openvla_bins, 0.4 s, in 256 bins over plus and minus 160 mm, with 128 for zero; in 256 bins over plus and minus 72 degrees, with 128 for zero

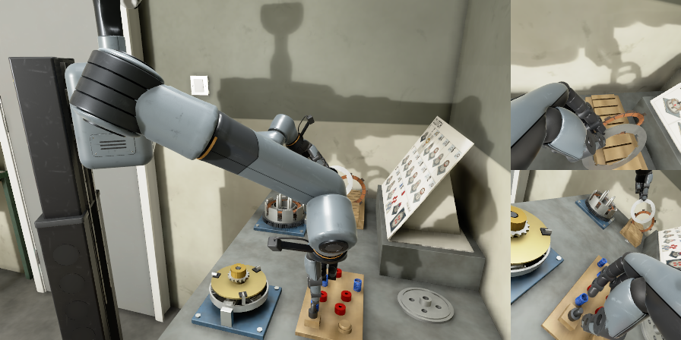R 122 239 674, 2 95 30, 18 -29 94, 13, tips 17 26 124, 25 67 125, 6 43 75, -13 40 67. L 246 -6 1183, 62 77 -13, -25 4 -97, 0, tips 16 -41 123, 24 -53 125, 6 -52 124, -13 -41 60. Base. Camera 524, -1 -95 -30

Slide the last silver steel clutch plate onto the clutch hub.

128 128 128 128 128 128 34 128 128 128 128 128 128 128 128 128 128 128 128 54 124 116 76 112 149 0 128 128 128 128 128 128 128 128 128 128 127 126 128 128 128
